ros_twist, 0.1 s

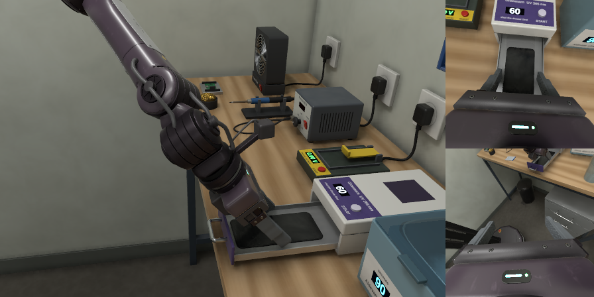R 465 -69 192, -17 77 -62, 97 3 -23, 110. L 577 409 33, 45 45 -77, 70 -71 0, 76. Camera 785 -47 441, -49 72 -49, 82 57 2

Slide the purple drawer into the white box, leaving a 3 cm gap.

right_twist: {linear: {x: 0.000, y: 0.000, z: 0.000}, angular: {x: 0.00, y: 0.00, z: 0.00}}
right_gripper: {position: 0.110}
left_twist: {linear: {x: -0.056, y: -0.048, z: 0.097}, angular: {x: 0.00, y: 0.00, z: 0.00}}
left_gripper: {position: 0.076}
